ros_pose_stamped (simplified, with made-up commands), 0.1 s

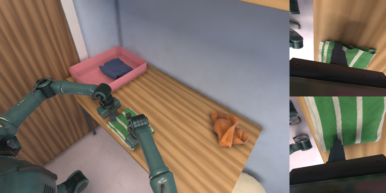R 493 -74 779, 8 13 -99, 100 0 8, 0. L 496 118 779, 7 -6 -100, 100 0 7, 0. Base. Camera 252 -340 1475, 50 47 -72, 70 -72 2
right_pose: {position: {x: 0.4934, y: -0.0741, z: 0.7787}, orientation: {x: -0.705, y: -0.705, z: -0.073, w: 0.020}}
right_gripper: {position: 0.0000}
left_pose: {position: {x: 0.4960, y: 0.1179, z: 0.7788}, orientation: {x: 0.706, y: 0.707, z: 0.002, w: 0.046}}
left_gripper: {position: 0.0000}
base: {forward: 0.0000, left: 0.0000, turn_left: 0.000}

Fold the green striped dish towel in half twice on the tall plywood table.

right_pose: {position: {x: 0.4934, y: -0.0741, z: 0.7757}, orientation: {x: -0.705, y: -0.705, z: -0.074, w: 0.020}}
right_gripper: {position: 0.0003}
left_pose: {position: {x: 0.4960, y: 0.1179, z: 0.7768}, orientation: {x: 0.706, y: 0.707, z: 0.002, w: 0.046}}
left_gripper: {position: 0.0003}
